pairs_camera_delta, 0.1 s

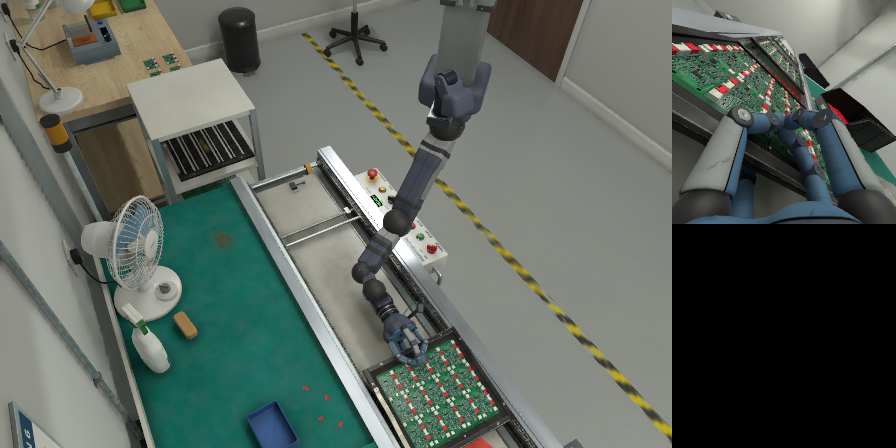R 230 383 1532, 46 72 -52, -89 35 -30, 0, tips 0 -8 141, 7 1 140, -4 3 138, -28 -2 145. Base. Camera 2230, -1 -66 -76

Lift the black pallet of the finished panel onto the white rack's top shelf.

position x=+0 y=-1 z=-2 rotation rx=-0.4 ry=+0.5 rz=-0.5 thumb thumb_x=+0 thumb_y=+5 thumb_z=-4 index index_x=-11 index_y=-1 index_z=-7 middle middle_x=+4 middle_y=-6 middle_z=-4 ring ring_x=+23 ring_y=+2 ring_z=-11 | base forward=+0 left=+0 turn_left=+0.0
